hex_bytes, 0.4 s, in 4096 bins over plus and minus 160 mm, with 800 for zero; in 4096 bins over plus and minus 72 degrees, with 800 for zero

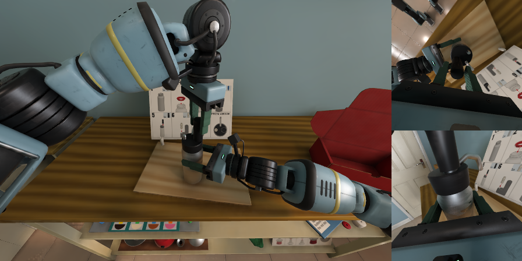R -14 328 293, -89 14 43, 43 0 90, 68. L 8 206 289, -3 100 -1, -52 -1 85, 38. Base. Head 0 38. Camera 463, 0 61 79, 100 0 0

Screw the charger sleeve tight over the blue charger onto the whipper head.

8008008008008008006F28078007FC8027FA73DA73800800800800800
